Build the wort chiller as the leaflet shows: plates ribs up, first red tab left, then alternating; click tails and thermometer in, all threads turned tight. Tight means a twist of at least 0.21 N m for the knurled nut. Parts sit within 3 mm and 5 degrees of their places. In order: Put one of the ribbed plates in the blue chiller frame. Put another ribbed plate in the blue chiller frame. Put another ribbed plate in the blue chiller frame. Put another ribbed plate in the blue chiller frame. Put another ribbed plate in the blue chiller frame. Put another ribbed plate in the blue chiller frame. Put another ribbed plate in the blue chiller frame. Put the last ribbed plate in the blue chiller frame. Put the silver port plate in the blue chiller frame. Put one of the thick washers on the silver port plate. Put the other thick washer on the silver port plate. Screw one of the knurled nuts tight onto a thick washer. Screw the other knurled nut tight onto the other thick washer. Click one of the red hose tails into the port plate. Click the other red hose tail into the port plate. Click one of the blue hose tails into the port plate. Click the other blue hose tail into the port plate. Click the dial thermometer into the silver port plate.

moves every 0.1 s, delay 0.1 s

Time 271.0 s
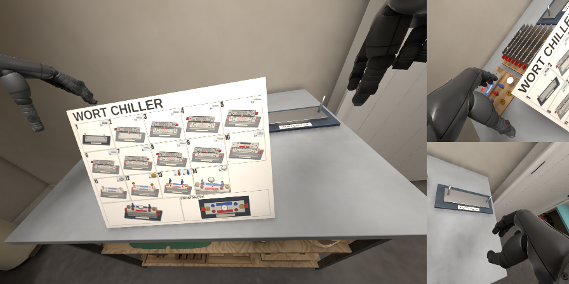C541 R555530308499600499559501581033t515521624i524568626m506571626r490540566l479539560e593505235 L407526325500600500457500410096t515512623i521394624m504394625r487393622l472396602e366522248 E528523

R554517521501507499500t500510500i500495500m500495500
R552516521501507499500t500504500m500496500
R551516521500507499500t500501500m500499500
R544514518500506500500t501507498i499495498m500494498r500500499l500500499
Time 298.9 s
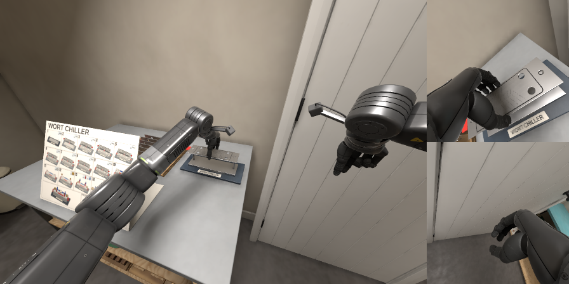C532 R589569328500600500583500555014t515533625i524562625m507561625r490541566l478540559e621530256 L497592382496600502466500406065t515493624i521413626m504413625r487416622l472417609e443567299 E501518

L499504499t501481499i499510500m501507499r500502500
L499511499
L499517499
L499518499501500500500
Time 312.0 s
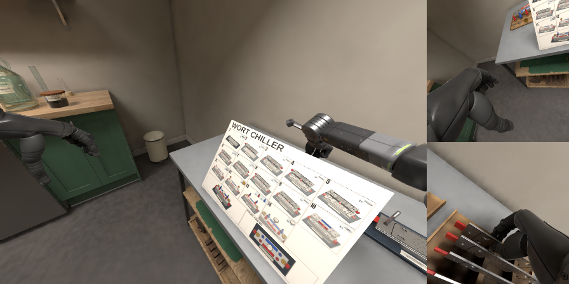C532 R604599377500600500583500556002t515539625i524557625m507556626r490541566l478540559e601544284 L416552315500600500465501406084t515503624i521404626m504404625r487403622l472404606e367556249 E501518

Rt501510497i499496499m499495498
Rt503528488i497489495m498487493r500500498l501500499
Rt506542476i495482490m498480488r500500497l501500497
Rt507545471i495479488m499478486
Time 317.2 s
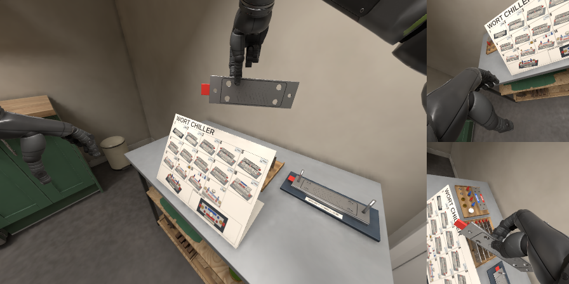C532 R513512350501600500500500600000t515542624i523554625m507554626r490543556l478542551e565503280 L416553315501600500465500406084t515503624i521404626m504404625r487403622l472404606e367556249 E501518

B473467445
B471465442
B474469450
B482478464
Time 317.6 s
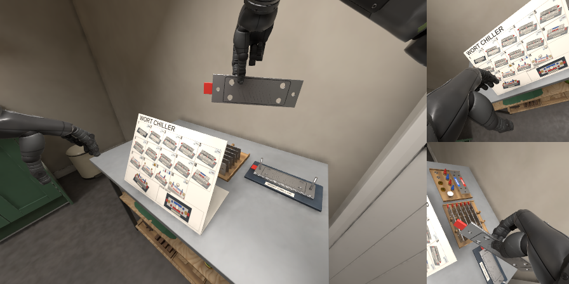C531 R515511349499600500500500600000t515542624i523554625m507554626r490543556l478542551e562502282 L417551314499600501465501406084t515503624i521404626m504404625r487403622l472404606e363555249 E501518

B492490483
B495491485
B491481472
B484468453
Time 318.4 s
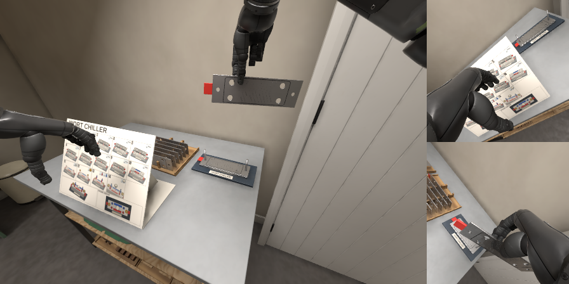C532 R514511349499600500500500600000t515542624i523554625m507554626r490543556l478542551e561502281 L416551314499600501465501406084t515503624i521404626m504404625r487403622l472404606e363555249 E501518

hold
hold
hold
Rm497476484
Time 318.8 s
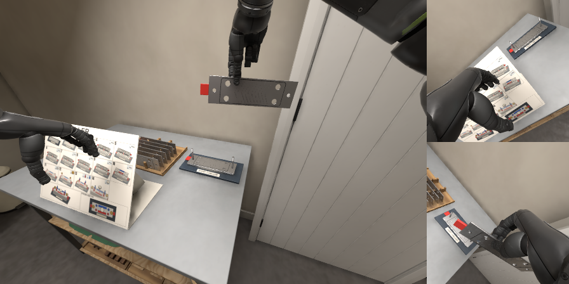C532 R513512350501600500500500600000t515542624i523554625m507554626r490543556l478542551e565503279 L415553315501600500465500406084t515503624i521404626m504404625r487403622l472404606e368556249 E501518

hold
hold
hold
hold
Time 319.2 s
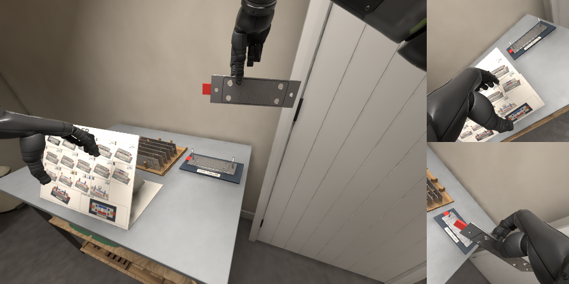C532 R514512349500600500500500600000t515542624i523554625m507554626r490543556l478542551e565502279 L416552315500600501465501406084t515503624i521404626m504404625r487403622l472404606e367556250 E501518

hold
hold
R502501500501503503500 L502486498
R501504501502507507500 L502473499
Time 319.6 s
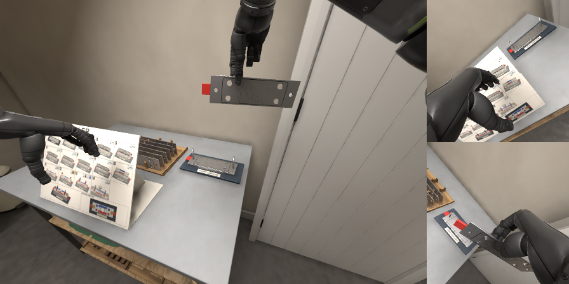C532 R514512349500600500500500600000t515542624i523554625m507554626r490543556l478542551e565502279 L416552315500600500465500406084t515503624i521404626m504404625r487403622l472404606e367556250 E501518

R499509504502511512500 L506460505500498498500
R499513506503516517500 L512457514499495494500e517476529
R498517508504519521500 L525471531498489488500e518480528
R498518508505521523500 L536491546498483482500e519493528
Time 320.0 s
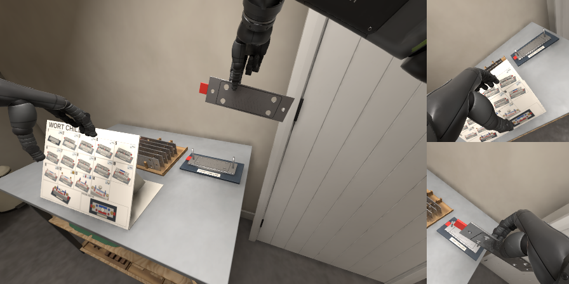C532 R512516352482598506519498598000t515542624i523554625m507554626r490543556l478542551e570505280 L419537319506600500469502405084t515503624i521404626m504404625r487403622l472404606e372550259 E501518

R496519508505522524500 L543506555498480478500e522506532
R495520509505523525500 L545509557498478477500
R495521508504523524500 L544509556498479477500
R496520507505523524500 L546508555498478476500
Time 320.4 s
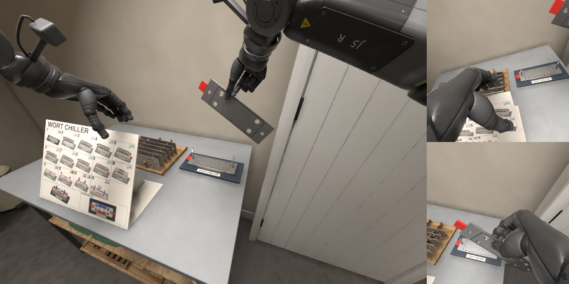C532 R509524356455586522547503588000t514542624i523554625m507554626r490543556l478542551e579510281 L437538340535594501497502400084t515503624i521404626m504404625r487403622l472404606e381548271 E501518

R496520507505523524500 L548510549498477474500
R495520507505523525500 L552511540498474472500
R494520508504522525500 L558513522497471469500
R493521507504522524500 L564515505497468465500
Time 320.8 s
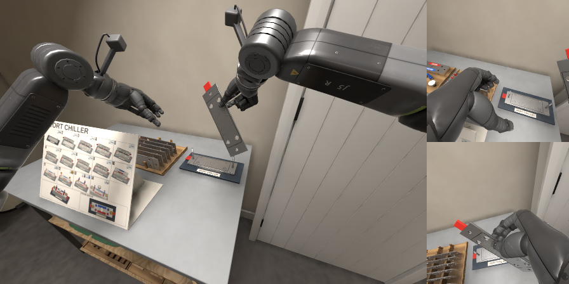C532 R506532360439566544569517570000t514542624i523554625m507554626r490543556l478542551e583516283 L457541360563576515530494405084t515503624i521404626m504404625r487403622l472404606e392553282 E501518

R494519507504521522500 L563515494497468465500
R494517505504519520500 L558513493497471468500
R495513504503515516500 L545509494497478475500
R497509503502510511500 L531506496498485482500
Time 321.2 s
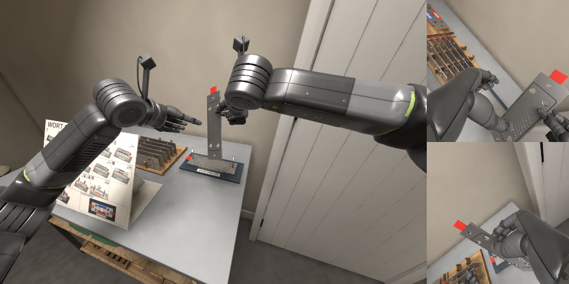C532 R503539364438544564578536551000t514542624i523554625m507554626r490543556l478542551e582521286 L481546360579544542558469424084t515503624i521404626m504404625r487403622l472404606e402564288 E501518

R499503501501505506500 L515502498499492491500
R500500499501502502500
hold
R500499499
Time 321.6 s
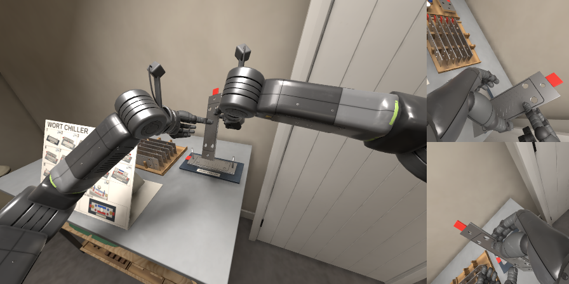C532 R502541365439539569579541546000t514542624i523554625m507554626r490543556l478542551e580523288 L487547360579536550561462431084t515503624i521404626m504404625r487403622l472404606e408567291 E501518

hold
L504501500
L510503503501498501500
Rt504541474m497476483 L516505505502498502500
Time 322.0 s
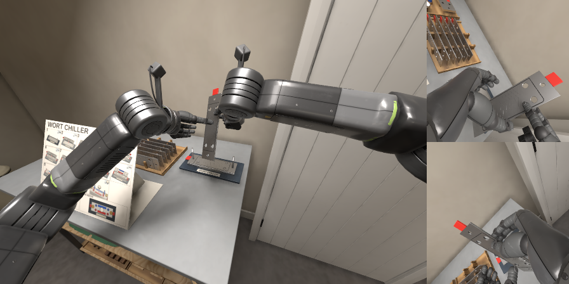C532 R502541365439539569579541546000t514542624i523554625m507554626r490543556l478542551e580523288 L488548360579536550561462431084t515503624i521404626m504404625r487403622l472404606e408567291 E501518

L518504507502498502500
L516505507502498502500
L513504506
L508503504
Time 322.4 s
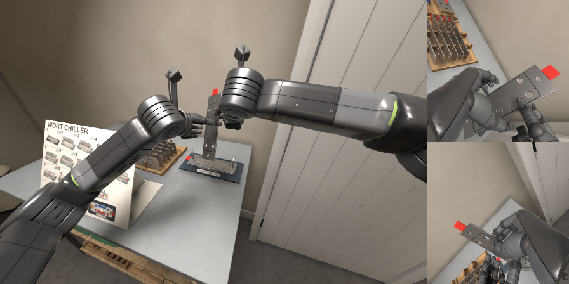C532 R502541365439539569579541546000t514542624i523554625m507554625r490543556l478542551e580523288 L494550363576537553564465432084t515503624i521404626m504404625r487403622l472404606e414568294 E501518

hold
hold
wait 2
Lt500497500i500501500m500503500r500503500l500503501
Lt500491500i500507500m500508500r500508500l500508503
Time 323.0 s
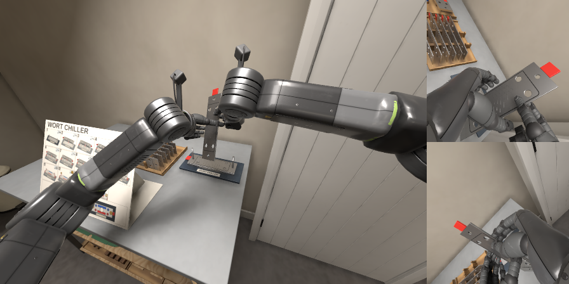C532 R502541365439539569579541546000t514542624i523554625m507554625r490543556l478542551e580523288 L496551364576537553564465432084t515503624i521404626m504404625r487403622l472404606e416568294 E501518

Lt500488500i500510500m500512500r500512500l500506502
Lt500495500i500510500m500505500r500505500l500505501
Lt500496500i500503500m500499500r500505500l500502499
Lt500493500i499500500m500501500r501500500l499499499
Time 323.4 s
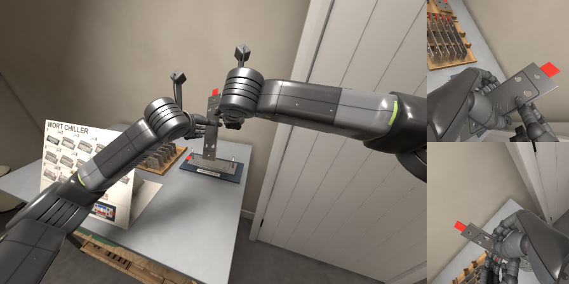C532 R502541365439539569579541546000t514542624i523554625m507554625r490543556l478542551e580523288 L495551364576537553564465432067t515494624i521412626m504412626r487413622l473415610e416568294 E501518

Lt500485500i500503500m500504500r500502500
Lt501480499i500508500m500506499
Lr500503500
Lt501481498i500510500m500507499l500501500
hold
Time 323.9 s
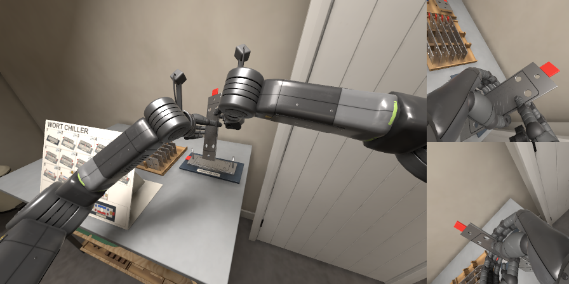C532 R502541365439539569579541546000t514542624i523554625m507554625r490543556l478542551e580523288 L496551364576537553564466432065t515492624i521412626m504412625r487412622l472415609e416568294 E501518

hold
Rt502523490i498489495m499487493
Rt500501500i500499500m500499500
Rt500499500i500501500m499501500
Rt500499500i499502500m498501500
Rt500499499i500502499m499502499
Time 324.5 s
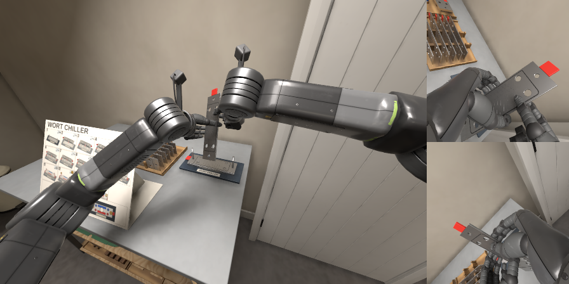C532 R502541365439539569579541546002t514539625i524555625m507555626r490543556l478542551e580523288 L496551364576537553564465432065t515492624i521412626m504412625r487412622l472415609e416568294 E501518

Rt500499499i500503500m500502499
Rt500492499i500507500m499507499r500500503l500499503
Rt501493500m500506500r500499504
Rt501496500i500503500m500503500r500498507l501498506
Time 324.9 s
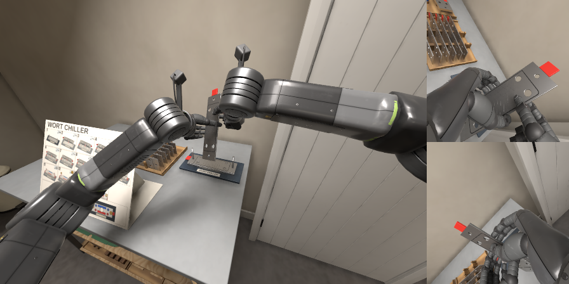C532 R502541365439539569579541546011t514534624i523561625m506560625r490542558l478541552e580523288 L496551364576537553564465432065t515492624i521412626m504412625r487412622l472415609e416568294 E501518

Ri500499501m500500501
R502498496r500501503l500500503
R506495492r500500502l500500502
R510492487r500500502l500500502
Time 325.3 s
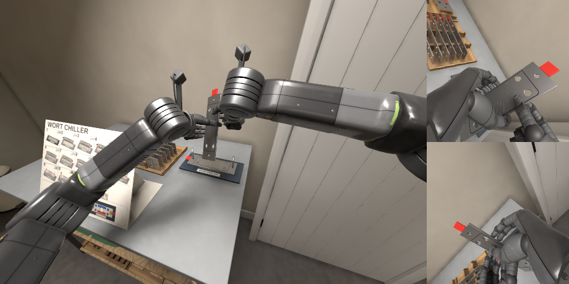C532 R503541365439539569579541546014t515532624i523561626m506562626r490541564l478540557e581523288 L496551364576537553564465432065t515492624i521412626m504412625r487412622l472415609e416568294 E501518

R514490484r500499502
R516492484499499499500 L501500500500503502500
R519496487496499496500 L501503503500507507500
R527501488492497491500 L500508508501514514500
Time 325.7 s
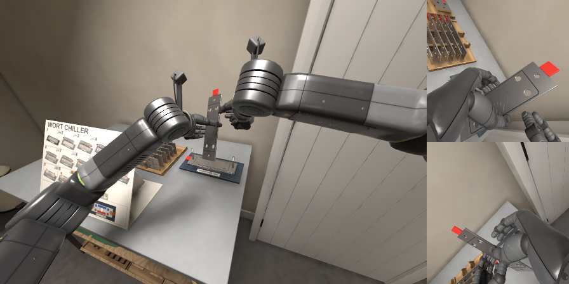C532 R508538359439540569579541546014t515532624i523561626m506562626r490540566l478540559e586522285 L496551364577538551563467430065t515492624i521412626m504412625r487412622l472415609e416568295 E501518

R537503487489495486500e523494484 L501512512502521521500
R548504483486494483500 L501516515503526526500
R551505481484494481500 L503517516504528529500
R553507481484494480500 L504519516503529530500
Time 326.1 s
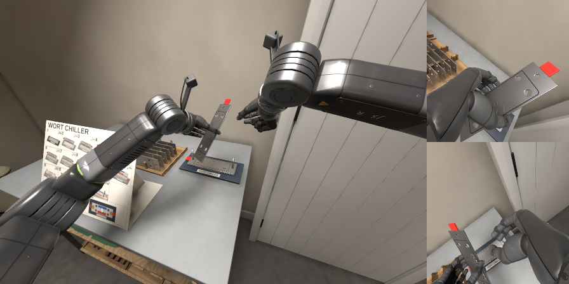C532 R524541353445561557583532545014t515532624i523561626m506562626r490540566l478540559e595520279 L496558369574560530547486413065t515492624i521412626m504412625r487412622l472415609e414565294 E501518

R553507482484494480500 L505518516503530530500
R553507482484494480500 L505518516503530530500
R552507481483494480500 L505519515504529530500t499482499
R551507481483494480500 L505519514504529529500
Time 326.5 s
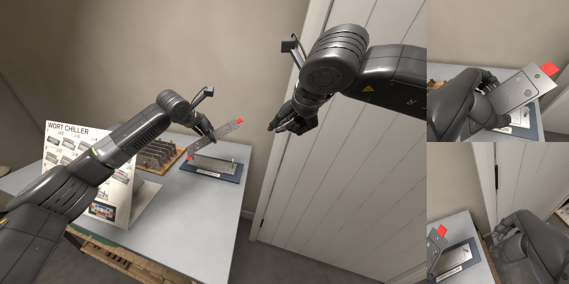C532 R546545346462585536586519547014t515532624i523561626m506562626r490540566l478540559e604520272 L497568375550587506509501400065t515492624i521412626m504412625r487412622l472415609e420558297 E501518

R551508481483493480500e512498486 L505520514504529530500
R551507482484493480500 L505523512503526527500
R549507482485494481500e509495486 L504528508502520520500
R540507484487495483500e506493487 L501530504502512512500
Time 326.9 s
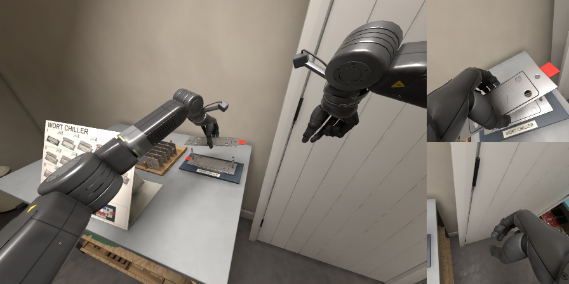C532 R568549338484598512585507552014t515532624i523561626m506562626r490540566l478540559e609519266 L498578381514599497471501404065t514492625i521412626m504412625r487412622l472415609e435552300 E501518

R529504488490496487500 L499527501
R516502492494498492500 L498517499501501501500t501481498
R507500496 L498507499
hold
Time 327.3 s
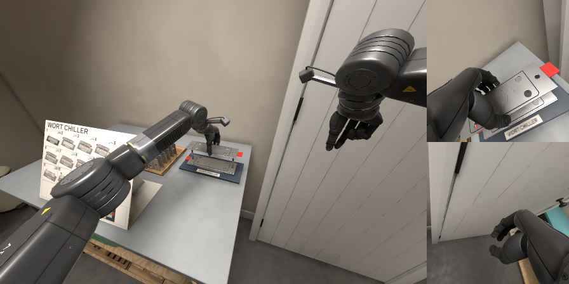C532 R580551333499600500583501556014t515532624i523561626m506562626r490540566l478540559e612518261 L498587382507600497464500407065t515492625i521412626m504412625r487412622l472415609e438556300 E501518

L500498498
hold
hold
hold
L498498499
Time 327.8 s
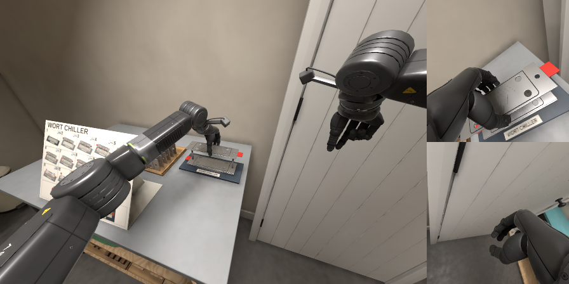C532 R580551333500600500583500555014t515532624i523561626m506562626r490540566l478540559e612518261 L498588382507600497464500407065t515492624i521412626m504412625r487412622l472415609e438556300 E501518

R498498499 L497498499
hold
hold
hold
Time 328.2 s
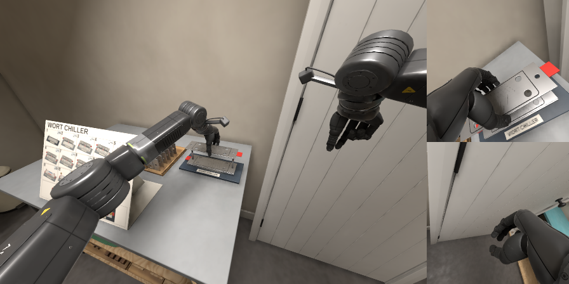C532 R580551333499600500583500555014t515532624i523561626m506562626r490540566l478540559e612518261 L497587382507600497464500407065t515492624i521412626m504412625r487412622l472415609e437556300 E501518

L500503499
L500508499
L500509499
L499506498
L499504498501500501500
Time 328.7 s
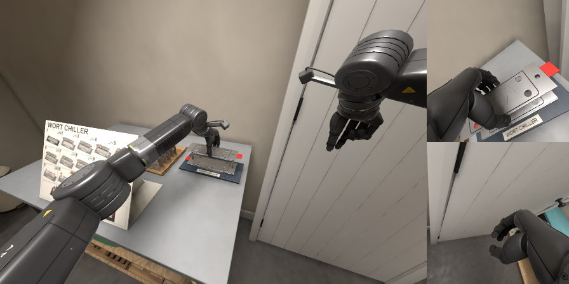C532 R580551333499600500583501555014t515532624i523561626m506562626r490540566l478540559e612518261 L498590382507600497464500407065t515492624i521412626m504412625r487412622l472415609e437558300 E501518

L499504498
hold
hold
hold
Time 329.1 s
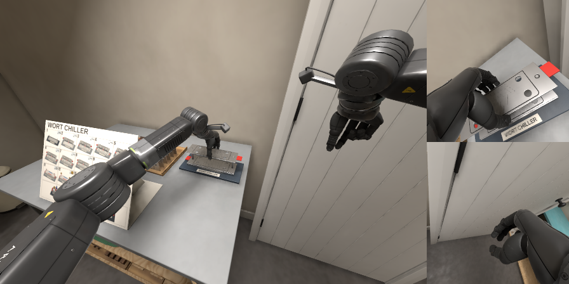C532 R580551333499600500583501555014t515532624i523561626m506562626r490540566l478540559e612518261 L498593382506600498464500407065t515492624i521412626m504412625r487412622l472415609e437559300 E501518

L499504499
L499511499e500503500
L499517499
L499517499
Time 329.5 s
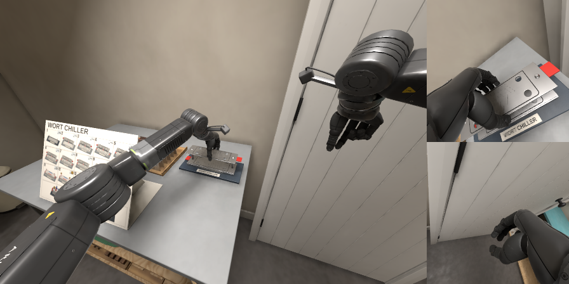C532 R580551333499600500583501555014t515532624i523561626m506562626r490540566l478540559e612518261 L498595382506600498464500407065t515492624i521412626m504412625r487412622l472415609e437560300 E501518

L499518499500500499500
L499518499
L498517499
L499515499
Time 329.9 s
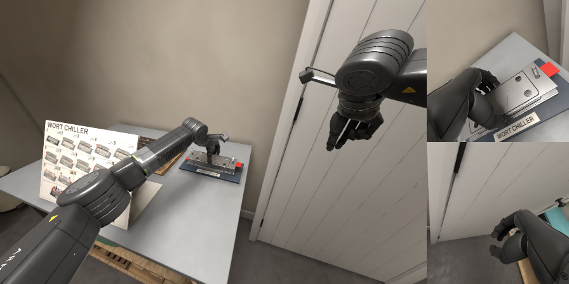C532 R580551333499600500583501555014t515532624i523561626m506562626r490540566l478540559e612518261 L498603382506600498464500407065t515492624i521412626m504412625r487412622l472415609e436564299 E501518

L499509499
hold
hold
hold
